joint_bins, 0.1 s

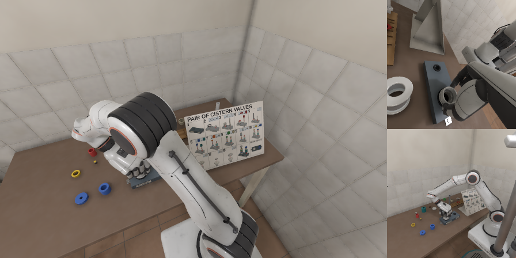R joints -34 33 93 -44 109 135, 472 211 63, 2 -1 -100, -69 -73 0, 31, tips 21 31 177, 22 102 178, 9 64 89, -14 60 80, -31 59 73. Torso joints 519. Base. Camera 16 126 737, 64 -28 -71, -40 -92 0

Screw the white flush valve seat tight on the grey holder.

132 129 126 136 130 139 31 128 123 129 128 132 129 128 128 128 128 128 128 128 128 128 128 128 128 128
